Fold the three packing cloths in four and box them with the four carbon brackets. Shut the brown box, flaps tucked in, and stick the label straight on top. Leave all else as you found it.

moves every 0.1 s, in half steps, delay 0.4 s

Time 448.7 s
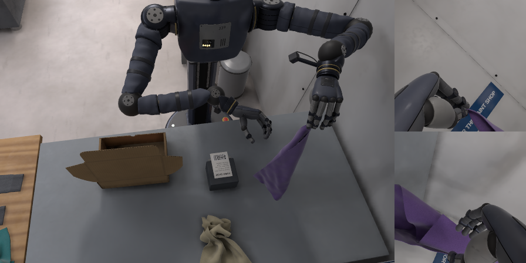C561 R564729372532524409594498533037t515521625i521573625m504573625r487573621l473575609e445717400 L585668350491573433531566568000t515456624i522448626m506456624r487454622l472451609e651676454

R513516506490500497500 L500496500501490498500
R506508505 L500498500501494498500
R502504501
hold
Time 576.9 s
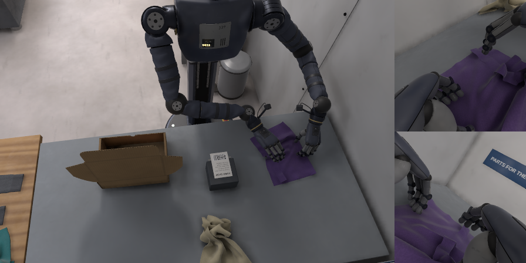C561 R595788385538585464548449429078t515500624i521593625m504593626r487594622l472595607e485748422 L625794396472596493499507600053t515487624i521420625m504420625r487419621l473417610e634746502

R499498502 L500504500
R495492511
R488484521501500498500
R484480528
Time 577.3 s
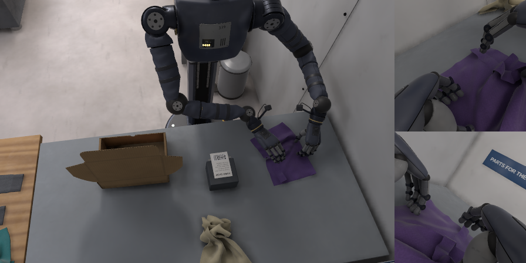C561 R596788384538585463548448429078t515500624i521593625m504593626r487594622l472595607e486747422 L626794396472596493499507600052t515486624i521420625m504420625r487419621l473417610e634746502

R483480530 L499506502
R486478529e485500495
R487478527
R488476525
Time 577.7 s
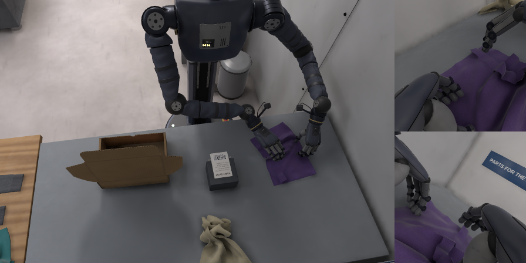C561 R595786387538585463547448429078t515500624i521593625m504593626r487594622l472595607e484748422 L626794396472596493499507600052t515487624i521420625m504420625r487419621l473417610e634746502

R488476525
R488476525
R489478523
R493486514
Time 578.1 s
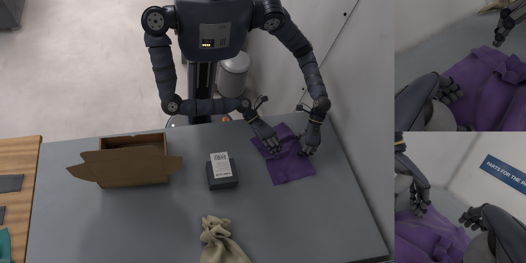C561 R591781393539585463547448429078t515500624i521593625m504593626r487594622l472595607e480749422 L626794396472596493499507600052t515487624i521420625m504420625r487419621l473417610e634746502

R497494505
hold
hold
R500500500502494501500t500504500i500495500m500496500r500496500l500496501 L500502500t499504500i500498500m500497500r500497500l500497500
